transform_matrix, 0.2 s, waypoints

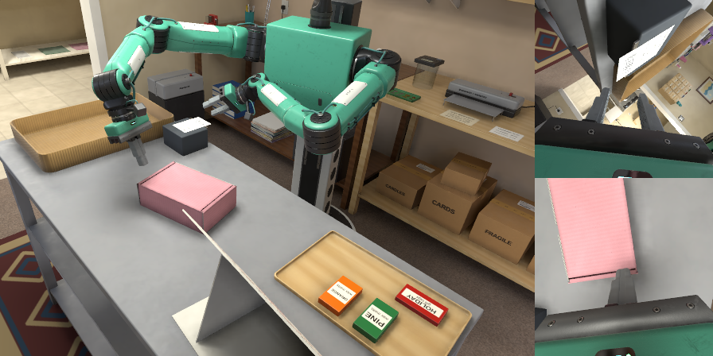R 749 -188 959, 0 34 -94, 100 -1 -1, 0. L 318 -275 938, 30 -82 -49, 66 -20 73, 44. Base. Camera 1412 531 1528, -75 -38 -55, -49 87 6
right matrix: 0.011 1.000 -0.005 0.749 0.939 -0.008 0.343 -0.188 0.343 -0.008 -0.939 0.959; gripper: 0.000
left matrix: 0.691 0.657 0.303 0.318 0.544 -0.196 -0.816 -0.275 -0.476 0.728 -0.493 0.938; gripper: 0.044
base: 0.000 0.000 0.000

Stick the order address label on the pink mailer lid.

right matrix: 0.011 1.000 -0.005 0.749 0.940 -0.008 0.342 -0.187 0.342 -0.008 -0.940 0.959
left matrix: 0.691 0.655 0.304 0.316 0.545 -0.198 -0.815 -0.274 -0.474 0.729 -0.494 0.932
